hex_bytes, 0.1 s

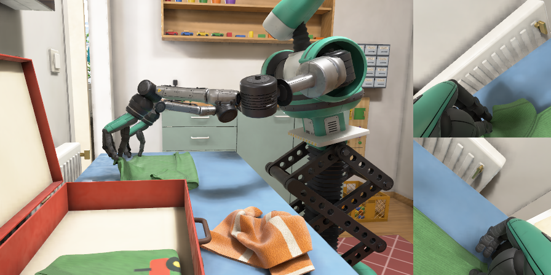R -291 285 1271, 5 100 1, -99 5 -13, 26, tips 15 26 124, 21 67 125, 4 67 125, -13 68 121, -28 69 109. L -273 219 965, 0 100 0, 99 0 13, 0, tips 16 -41 125, 22 -54 127, 4 -50 125, -12 -47 122, -28 -49 109. Base. Camera 304, 0 17 99, 100 -1 0

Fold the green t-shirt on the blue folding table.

800800800800800800BA3800800800800800800800800800800800800800800800800800800800800800FFF800800800800800800800800800800800800800800800800800800
